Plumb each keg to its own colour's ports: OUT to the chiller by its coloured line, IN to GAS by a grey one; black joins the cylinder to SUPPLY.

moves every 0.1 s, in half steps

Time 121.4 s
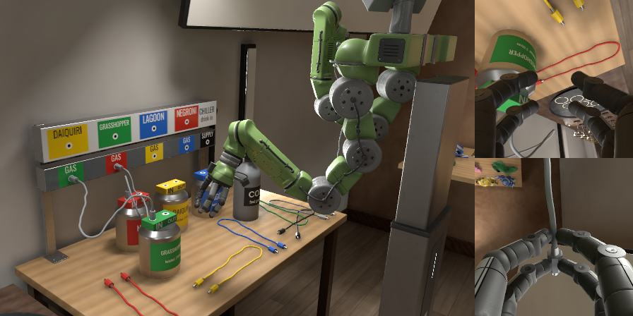C517 R600516689537537585409498541002t518491648i518510648m482511646r482490646e586569636 L480635555457588478529490405034t519525647i518475647m482475647r482525647e570624560

R437498472501482484500i500481491
R437498472502482482500t500514494r500511495
R436500470503484483500m500488495
R439500469502484485500i500482492
R439500469503484483500
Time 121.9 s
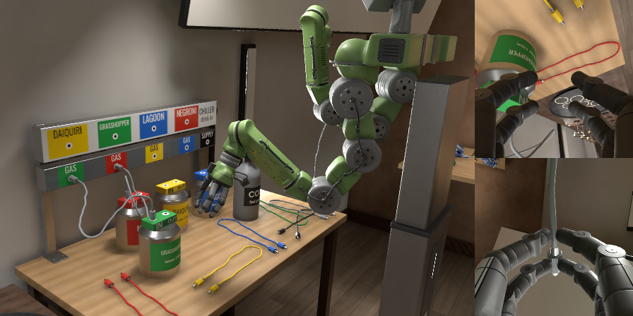C517 R581516681529530591404512527003t518491648i518510648m482511646r482490646e585570627 L480635555457588478529490405034t519525647i518475647m482475647r482525647e570624560

R439500469505486484500
R438500468505486484500
R439500466505486484500
R440500467507486485500t500513494
R442500468506486487500
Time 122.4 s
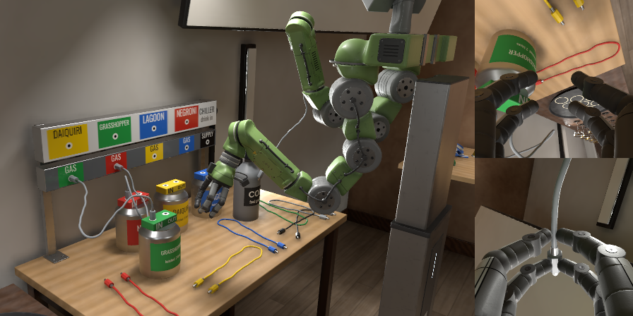C517 R562516672520521596405526514003t518491648i518510648m482511646r482490646e584571621 L480635555457588478529490405034t519525647i518475647m482475647r482525647e570624560

R445500468505484492500
R447500467503482495500
R451500469500482500500
R453500470500480504500
R457498471496478510500
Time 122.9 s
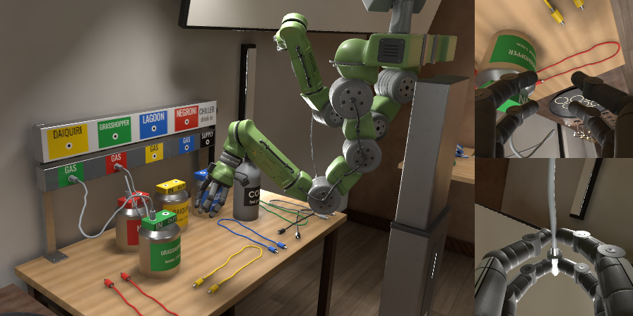C517 R548516664506519598404528501003t518491648i518510648m482511646r482490646e582570615 L480635555457588478529490405034t519525647i518475647m482475647r482525647e570624560

R460498473494476513500
R461496476492476516500
R461496476492478516500
R463498477489478517500
R463498479488478519500
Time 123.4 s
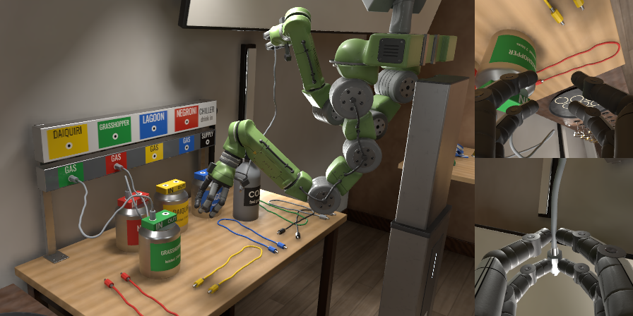C517 R534516656481526595403512477003t518491648i518510648m482511646r482490646e582567611 L480635555457588478529490405034t519525647i518475647m482475647r482525647e570624560

R462498481486480519500
R464498482486480519500
R464500482486480519500
R463500484483482520500
R463500484481484519500
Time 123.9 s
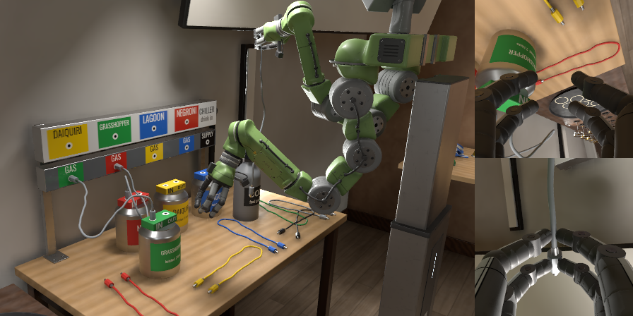C517 R523516651460534585408491461003t518491648i518510648m482511646r482490646e580564610 L480635555457588478529490405034t519525647i518475647m482475647r482525647e570624560

R462502486482484517500
R459502486482484517500
R459502486479486518500
R459502486478486517500
R458504488478486517500
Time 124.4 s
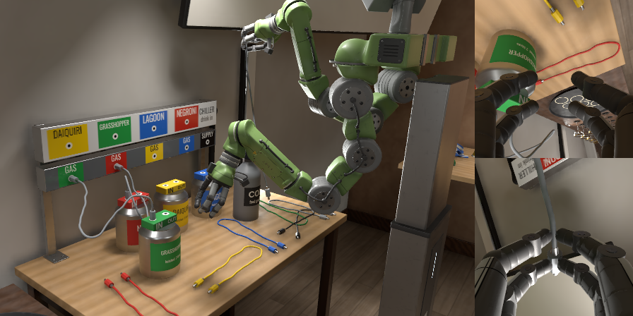C517 R511517647446540574416471454003t518491648i518510648m482511646r482490646e578561612 L480635555457588478529490405034t519525647i518475647m482475647r482525647e570624560

R458506488477488514500
R460506489478490512500
R476502492486492508500
R495500497495496504500
hold
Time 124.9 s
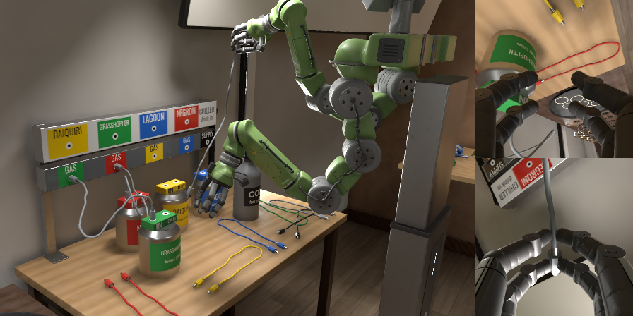C517 R502519644437545563423457453003t518491648i518510648m482511646r482490646e576558615 L480636555457588478529490405034t519525647i518475647m482475647r482525647e570624560

hold
R506496501
hold
hold
R505498503
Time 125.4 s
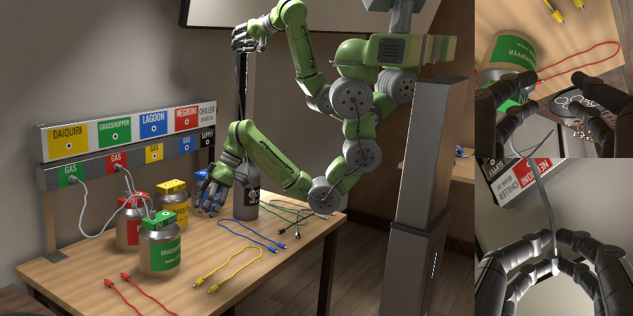C517 R502519644437545563423457453003t518491648i518510648m482511646r482490646e576559615 L480635555457588478529490405034t519525647i518475647m482475647r482525647e570624560

hold
hold
R504498500
hold
R500498500497500501500
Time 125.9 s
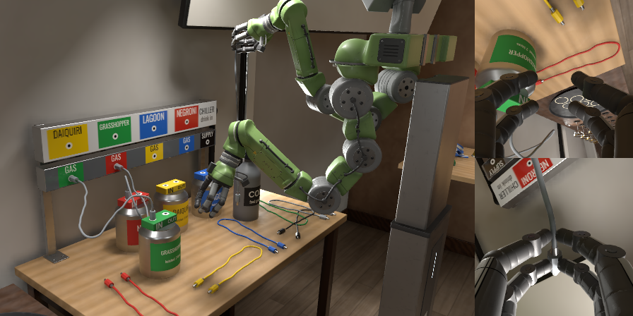C517 R502518644437545563423457453003t518491648i518510648m482511646r482490646e576559615 L480635555457588478529490405034t519525647i518475647m482475647r482525647e570624560

R483502497488496504500
R463506491480492509500
R454510487475492510500
R452510486473492509500
R451510488471492508500
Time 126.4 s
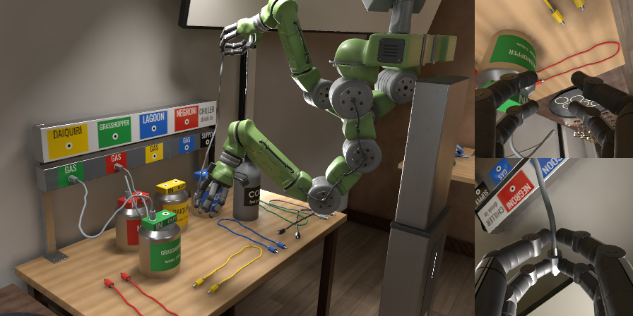C517 R492521642431551551428445458003t518491648i518510648m482511646r482490646e574555618 L480635555457588478529490405034t519525647i518475647m482475647r482525647e570624560

R452510486470492507500
R452516486468492506500
R451520484466492505500
R451530481464492501500
R456542480462494497500
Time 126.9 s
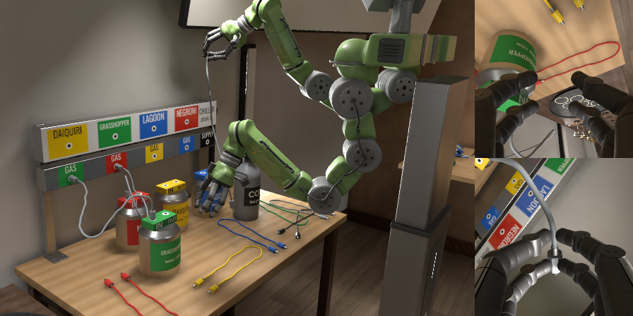C517 R478527637427561530432432472003t518491648i518510648m482511646r482490646e571549625 L480635555457588478529490405034t519525647i518475647m482475647r482525647e570624560

R479570484459496493500
R506592487461496490500
R533602492465498488500
R550600499470498488500
R558600501471498486500
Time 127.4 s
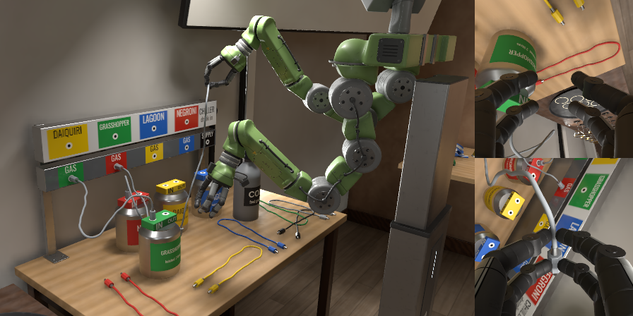C517 R481553633433574504426433495003t518491648i518510648m482511646r482490646e575561632 L480635555457588478529491405034t519525647i518475647m482475647r482525647e570624560

R561596501474498486500
R562584499475498487500
R561572496479496489500
R561558493482496491500
R562548492484494492500
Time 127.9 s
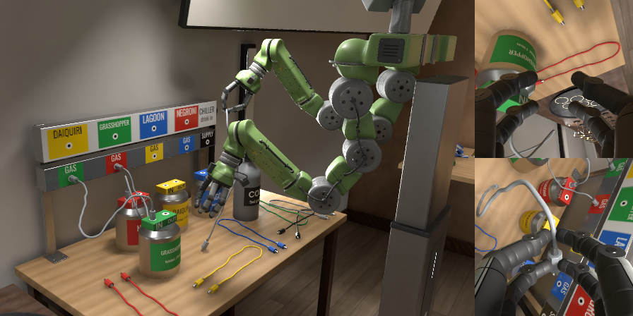C517 R497573631440579487420440505003t518491648i518510648m482511646r482490646e588577637 L480635555457588478529490405034t519525647i518475647m482475647r482525647e570624560

R562540492484494492500
R565538491485494493500
R568538489484494495500e551536509
R573542489485494493500e555540506 Le497502501
R583550488489492491500e562542503 Le497498501
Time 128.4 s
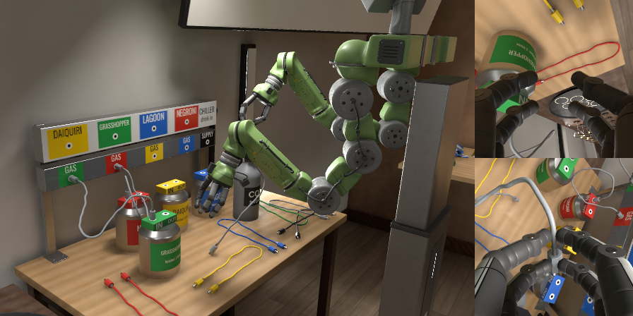C517 R514584628445579473416446509003t518491648i518510648m482511646r482490646e602587639 L480635555457588478529490405034t519525647i518475647m482475647r482525647e570624560

R589558485492490490500
R592570485495488490500
R588576487499488487500
R580584489502486482500
R569590491502486478500
